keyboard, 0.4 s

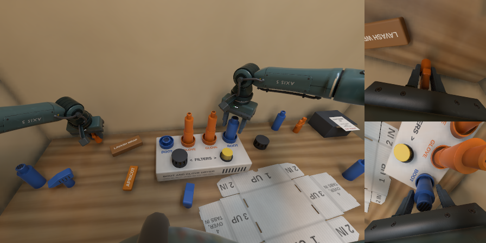R 195 414 448, 1 100 0, -78 0 63, 54. L -365 487 467, -7 94 34, -98 0 -19, 24. Base. Head -8 41. Camera 540, 0 66 76, 100 0 0

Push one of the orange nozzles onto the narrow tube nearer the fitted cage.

R> d11 r61 w6 i1 q1 L> d73 r47 s7 e1 x7
